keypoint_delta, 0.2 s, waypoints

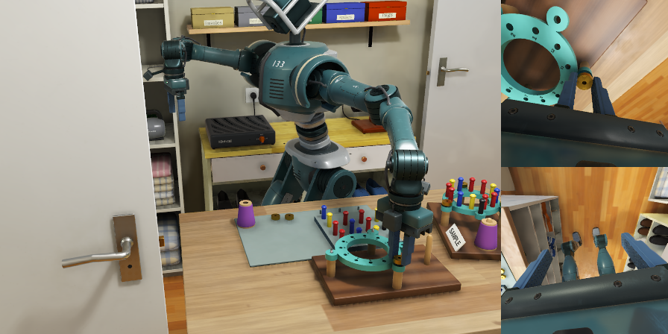R -258 433 1652, 0 100 0, -40 0 92, 110. L 306 574 944, 0 100 0, 56 0 -83, 24. Base. Camera 673, -1 36 93, 100 3 0

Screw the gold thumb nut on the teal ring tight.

R500500500 L500501500477500516522500484 B500500500
